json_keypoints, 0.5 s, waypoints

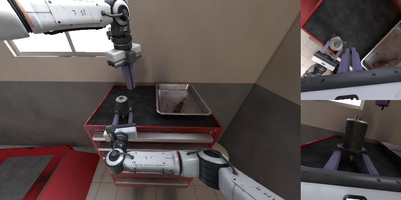R 577 152 32, 99 13 -1, 13 -99 5, 55. L 583 102 182, 17 -3 -98, 77 -62 15, 8. Camera 159 2 388, 83 2 -56, 2 -100 0
{"right": {"points": [457.7, 136.3, 33.2, 571.7, 189.1, 29.7, 581.6, 114.9, 33.4]}, "left": {"points": [562.8, 105.5, 300.3, 594.2, 93.7, 184.3, 572.7, 110.9, 180.0]}}

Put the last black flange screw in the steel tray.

{"right": {"points": [457.2, 135.9, 34.5, 571.9, 183.8, 31.6, 580.5, 119.7, 34.8]}, "left": {"points": [564.8, 22.1, 254.3, 609.7, 0.1, 144.4, 604.8, 24.7, 140.4]}}
